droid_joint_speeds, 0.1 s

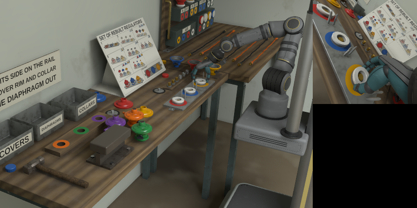R joints 105 42 97 130 -47 29 0, 429 -62 28, 0 0 -100, 95 32 0, 46, tips 13 10 104, 20 69 105, 5 69 105. Torso joints 405. Base. Camera -238 1887 850, 38 -82 -42, -90 -44 4

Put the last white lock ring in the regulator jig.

[0.01, 0.00, 0.03, -0.02, 0.02, 0.03, 0.00, 0.60, -0.008, -0.137, 0.025, 0.010, 0.070, 0.013, 0.000, 0.076, 0.014, -0.001, 0.000, 0.000, 0.00]
